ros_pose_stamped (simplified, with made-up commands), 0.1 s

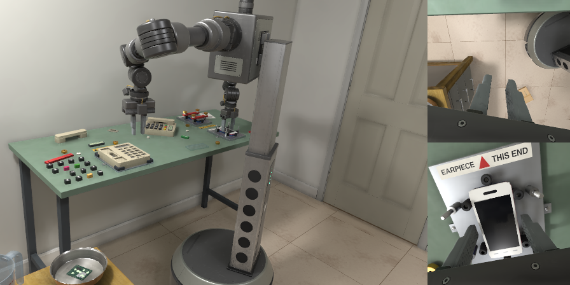R 165 -363 39, 0 0 -100, -43 -90 0, 66. L 279 470 237, -1 0 -100, -65 -76 0, 23. Base. Camera -369 1586 692, 28 -89 -35, -94 -33 10
right_pose: {position: {x: 0.1653, y: -0.3628, z: 0.0392}, orientation: {x: -0.976, y: 0.220, z: 0.000, w: 0.002}}
right_gripper: {position: 0.0663}
left_pose: {position: {x: 0.2794, y: 0.4702, z: 0.2368}, orientation: {x: 0.939, y: -0.344, z: -0.002, w: 0.002}}
left_gripper: {position: 0.0230}
base: {forward: 0.0000, left: 0.0000, turn_left: 0.000}

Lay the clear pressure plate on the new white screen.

right_pose: {position: {x: 0.1677, y: -0.3606, z: 0.0441}, orientation: {x: -0.977, y: 0.215, z: 0.000, w: 0.002}}
